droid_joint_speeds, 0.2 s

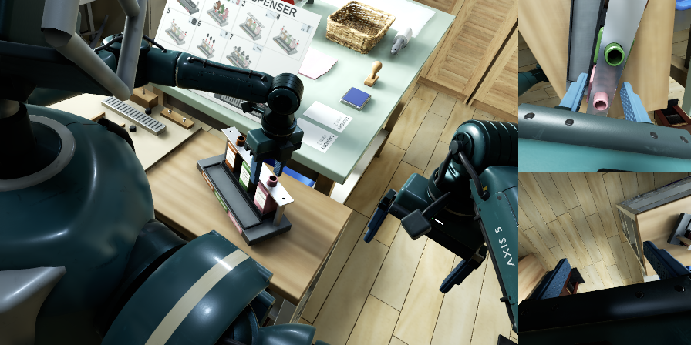R joints 111 76 -89 117 -75 106 -136, 358 -341 1079, 0 0 -100, 1 100 0, 110. L joints 81 7 -84 73 80 -92 -46, 499 -19 917, 0 -1 -100, 93 -37 1, 50. Torso joints 388. Base. Camera -88 -310 1536, 64 34 -69, 59 -79 16

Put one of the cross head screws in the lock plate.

[0.00, 0.00, 0.00, 0.00, 0.00, 0.00, 0.00, 0.00, 0.02, 0.00, 0.01, 0.01, 0.01, -0.02, 0.01, 0.54, 0.000, 0.000, 0.000, 0.00]
